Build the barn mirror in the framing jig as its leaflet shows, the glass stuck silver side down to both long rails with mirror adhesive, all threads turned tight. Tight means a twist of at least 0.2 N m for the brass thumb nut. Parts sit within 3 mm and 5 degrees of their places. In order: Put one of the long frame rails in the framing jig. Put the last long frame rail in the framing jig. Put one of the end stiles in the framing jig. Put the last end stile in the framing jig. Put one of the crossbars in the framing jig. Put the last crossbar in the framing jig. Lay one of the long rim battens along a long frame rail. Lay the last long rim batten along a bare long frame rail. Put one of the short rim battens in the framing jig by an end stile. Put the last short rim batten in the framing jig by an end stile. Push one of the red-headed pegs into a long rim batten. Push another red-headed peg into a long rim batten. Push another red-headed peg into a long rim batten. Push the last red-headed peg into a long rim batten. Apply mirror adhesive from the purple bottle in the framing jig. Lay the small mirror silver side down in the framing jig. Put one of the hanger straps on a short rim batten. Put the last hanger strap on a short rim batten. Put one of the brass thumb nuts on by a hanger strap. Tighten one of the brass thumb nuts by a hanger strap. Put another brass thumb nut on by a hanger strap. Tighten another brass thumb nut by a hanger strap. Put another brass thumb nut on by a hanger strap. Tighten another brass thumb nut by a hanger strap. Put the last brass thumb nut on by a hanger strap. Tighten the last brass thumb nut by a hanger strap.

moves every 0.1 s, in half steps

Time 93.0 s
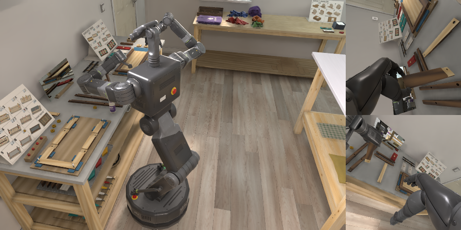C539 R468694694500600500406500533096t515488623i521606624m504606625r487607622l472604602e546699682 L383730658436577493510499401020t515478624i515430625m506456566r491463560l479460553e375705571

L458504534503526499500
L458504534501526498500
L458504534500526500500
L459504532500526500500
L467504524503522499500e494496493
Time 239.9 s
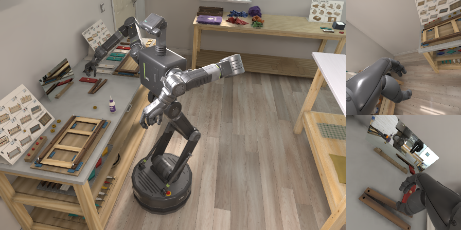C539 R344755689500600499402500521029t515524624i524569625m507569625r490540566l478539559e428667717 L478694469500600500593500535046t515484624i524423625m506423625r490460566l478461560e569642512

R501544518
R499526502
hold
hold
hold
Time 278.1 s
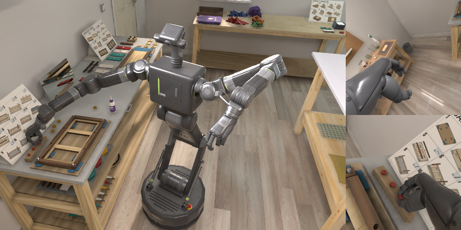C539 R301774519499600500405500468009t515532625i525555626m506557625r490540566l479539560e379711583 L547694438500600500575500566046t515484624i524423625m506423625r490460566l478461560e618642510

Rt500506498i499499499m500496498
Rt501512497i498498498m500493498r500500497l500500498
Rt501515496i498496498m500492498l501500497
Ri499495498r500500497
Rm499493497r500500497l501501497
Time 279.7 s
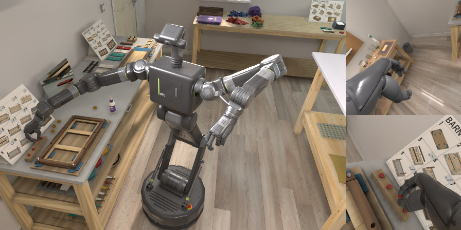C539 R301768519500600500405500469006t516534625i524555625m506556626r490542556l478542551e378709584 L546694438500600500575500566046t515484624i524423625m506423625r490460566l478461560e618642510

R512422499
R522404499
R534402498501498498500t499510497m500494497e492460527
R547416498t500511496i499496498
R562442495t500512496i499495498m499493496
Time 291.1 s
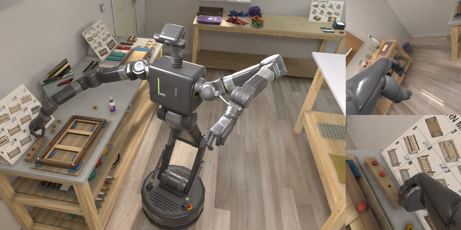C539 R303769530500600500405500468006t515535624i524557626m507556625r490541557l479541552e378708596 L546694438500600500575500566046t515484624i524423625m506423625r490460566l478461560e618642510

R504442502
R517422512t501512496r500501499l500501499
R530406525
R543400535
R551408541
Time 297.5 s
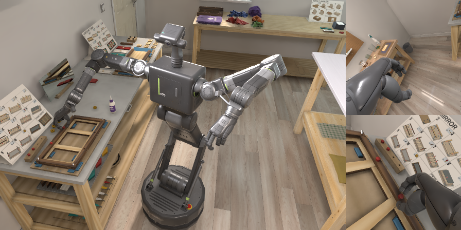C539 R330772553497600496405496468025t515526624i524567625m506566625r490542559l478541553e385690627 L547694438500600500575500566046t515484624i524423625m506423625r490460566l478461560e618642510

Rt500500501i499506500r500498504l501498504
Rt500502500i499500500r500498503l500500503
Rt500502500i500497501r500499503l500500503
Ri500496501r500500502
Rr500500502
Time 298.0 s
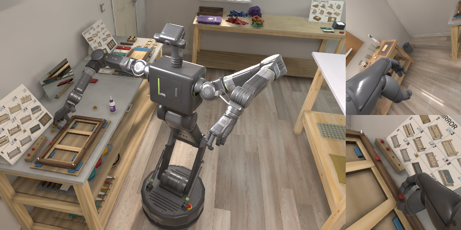C539 R330772553497600496405496468027t515526624i523568625m507568625r490540565l478539559e385690627 L547694438500600500575500566046t515484624i524423625m506423625r490460566l478461560e618642510

R501488498r500500502l500500501
R500472496
R496450489
R490430482
R479416468501500498500
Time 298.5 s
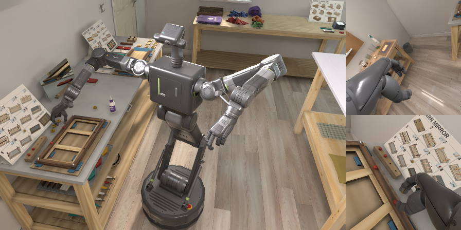C539 R328760551497600496405496468027t515526624i523568626m507568625r490540566l478539559e386688628 L547694438500600500575500566046t515484624i524423625m506423625r490460566l478461560e618642510

R471412454503500497500
R465412442
R462412439503500499500
R458420434503500499500
R454430428503500497500
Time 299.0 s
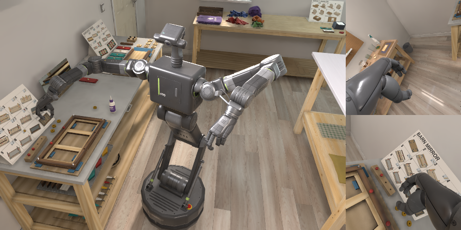C539 R318738536500600499405499468027t515526624i523568626m507568625r490540566l478539559e381695616 L547694438500600500575500566046t515484624i524423625m506423625r490460566l478461560e618642510

R449458419
R444494411e478522380
R443530412
R445550418501502503500
R455568431
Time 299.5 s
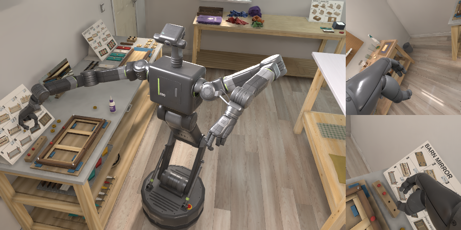C539 R304742514502600500405501468026t515526624i523568626m507568625r490540566l478539559e376702586 L546694438500600500575500566046t515484624i524423625m506423625r490460566l478461560e618642510

R464578444
R475572464500500504500
R485558484
R495536497
hold
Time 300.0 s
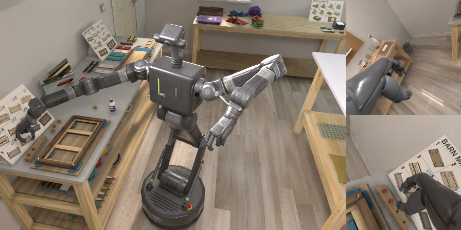C539 R300756507500600500405500468026t515526624i523568626m507568625r490540566l478539559e379707571 L546694438500600500575500566046t515484624i524423625m506423625r490460566l478461560e618642510

hold
hold
hold
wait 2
R500498504
hold
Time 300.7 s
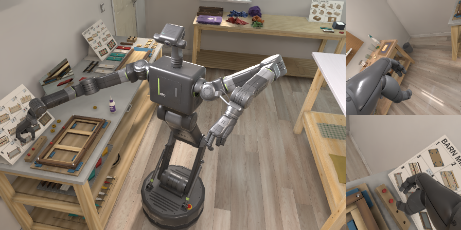C539 R300756507500600500405500468026t515526624i523568626m507568625r490540566l478539559e379707571 L547694438500600500575500566046t515484624i524423625m506423625r490460566l478461560e618642510

hold
hold
R503514499i500499500
R503534499t500504499i500497499m500498499r500500499
R503552499t500502500i500498500m500498500r500501500
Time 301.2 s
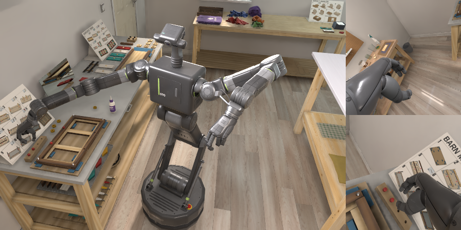C539 R300760508500600500405500468025t515527624i523566625m507567625r490540566l478539559e379709571 L547694438500600500575500566046t515484624i524423625m506423625r490460566l478461560e618642510

R502560501t500503500i500498500m500498500r500500499
R503554499t500507498i500497499m500497499r500501498l501500498
R500542500t500499500i500501500m499500500r500500501l501500500
R500526500m500501501r500500501
R502518501
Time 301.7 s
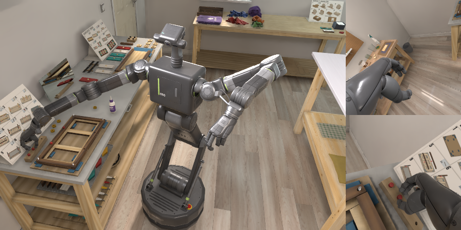C539 R300773507500600500405500468021t515529624i523565625m506565625r490540566l479539559e382713567 L546694438500600500575500566046t515484624i524423625m506423625r490460566l478461560e618642510

hold
R500502500
hold
hold
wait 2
Rt500504500i500495500m500495500
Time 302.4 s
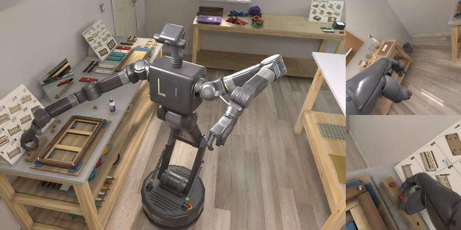C539 R300774507500600500405500468023t515528624i523566625m507565625r490540566l479539559e382714567 L547694438500600500575500566046t515484624i524423625m506423625r490460566l478461560e618642510

hold
Rt500504500i500495500m500494500
Rt500503500i500495500m500495500
Rt500503500i500495500m500495500
Rt500503501i500494500m500494500
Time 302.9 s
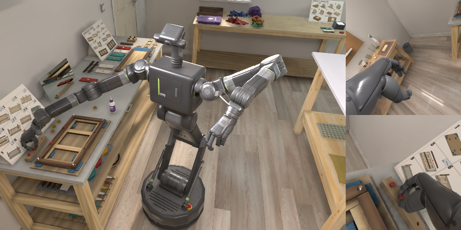C539 R300774507500600500405500468010t515533624i523557626m507557626r490540566l479539559e382714567 L547694438500600500575500566046t515484624i524423625m506423625r490460566l478461560e618642510

Rt500499500i500494500m500499500
hold
Rt500507498i500498499m499496498
Rt501513497i499497498m499494498r500500497l500500498
Rt501515496i499496498m500493497
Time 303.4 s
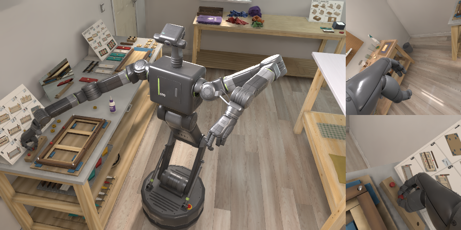C539 R300774507500600500405500468006t516534624i524555626m506556626r490540564l479539558e382714567 L547694438500600500575500566046t515484624i524423625m506423625r490460566l478461560e618642510

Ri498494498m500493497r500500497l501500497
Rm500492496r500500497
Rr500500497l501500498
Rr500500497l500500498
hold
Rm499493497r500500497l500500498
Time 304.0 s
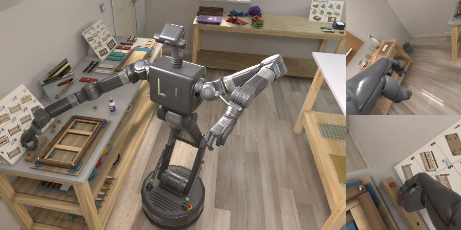C539 R300774507500600500405500468006t516534624i523555626m507556626r490540560l479539554e382714567 L547694438500600500575500566046t515484624i524423625m506423625r490460566l478461560e618642510

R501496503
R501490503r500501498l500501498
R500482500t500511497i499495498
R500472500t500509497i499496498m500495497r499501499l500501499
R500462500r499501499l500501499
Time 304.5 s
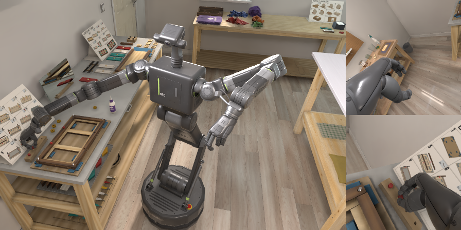C539 R300770507500600500405500468006t516534624i523555625m506556625r490541557l479541552e381713568 L546694438500600500575500566046t515484624i524423625m506423625r490460566l478461560e618642510

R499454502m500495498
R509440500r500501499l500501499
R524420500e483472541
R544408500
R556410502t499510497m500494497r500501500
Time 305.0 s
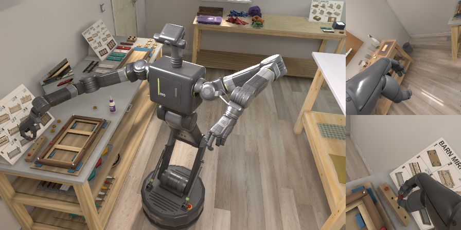C539 R306751507499600500405499468006t516534624i523555625m506556626r490542556l478542551e378707577 L546694438500600500575500566046t515484624i524423625m506423625r490460566l478461560e618642510

R565412501499500497500t500511497i499495498m500493497
R568410500t500512496i499494498
R568412500
R571414499
R578424498
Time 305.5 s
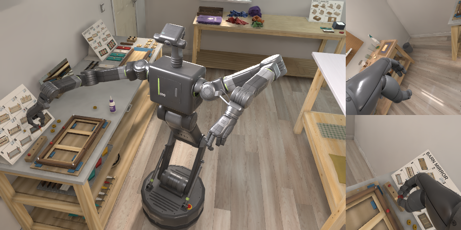C539 R324729508500600499405499468006t515535624i524555625m507556626r490543556l478542551e376702586 L547694438500600500575500566046t515484624i524423625m506423625r490460566l478461560e618642510

R587438498
R595464500e498488514
R601496500e500496520
R599530499
R589556499
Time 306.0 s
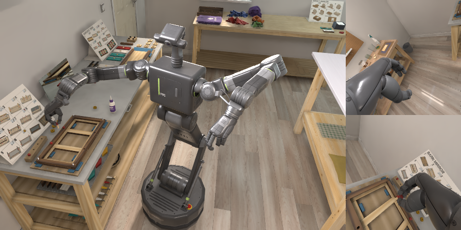C539 R347725508499600499405499468006t515535624i524555625m507556626r490543556l478542551e376700591 L547694438500600500575500566046t515484624i524423625m506423625r490460566l478461560e618642510

R580572497
R575580499
R571582499
R569584499
R560584499
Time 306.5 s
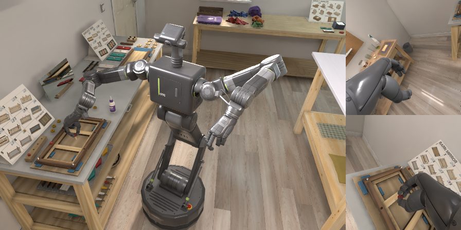C539 R367746507500600499405500468006t515535624i524555625m507556626r490543556l478542551e378708593 L547694438500600500575500566046t515484624i524423625m506423625r490460566l478461560e618642510

R545584499
R529576500501502498500e508526497
R513558500e505516498
R503536499500500500500e503508499
hold
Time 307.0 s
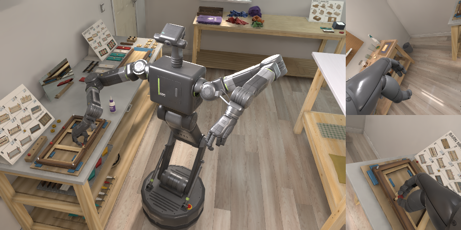C539 R374763507500600500405500469006t515535624i524555625m507556626r490543556l478542551e380714593 L547694438500600500575500566046t515484624i524423625m506423625r490460566l478461560e618642510

R499502502
hold
hold
R503502499505500509500
R505504498508500517500
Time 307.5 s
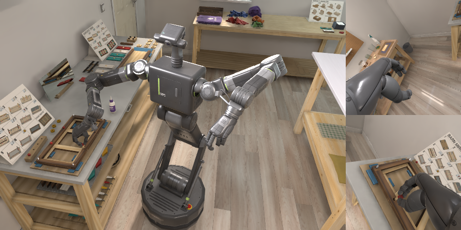C539 R374764507496600502405497469006t515535624i524555625m507556626r490543556l478542551e380715592 L547694438500600500575500566046t515484624i524423625m506423625r490460566l478461560e618642510

R506506496
R501508498
R498510499
R500510500
R500508500
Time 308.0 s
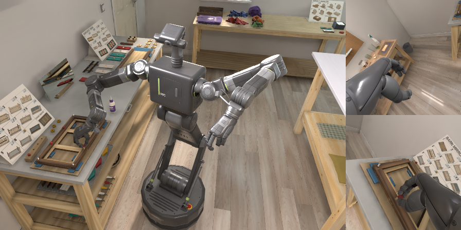C539 R374766507493600503405494468006t515535624i524555625m507556626r490543556l478542551e380717590 L547694438500600500575500566046t515484624i524423625m506423625r490460566l478461560e618642510

hold
hold
hold
R499504502501500503500m499492496
R499510502
R499516502
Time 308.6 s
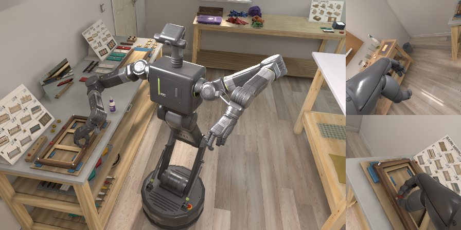C539 R374768507492600503405493468006t516535624i524555625m506556626r490543556l478542551e380717590 L547694438500600500575500566046t515484624i524423625m506423625r490460566l478461560e618642510

R498516499t499508498i499496499m500494498
R498514499500498500500
R498512499m500494497
R499508502
R499504502
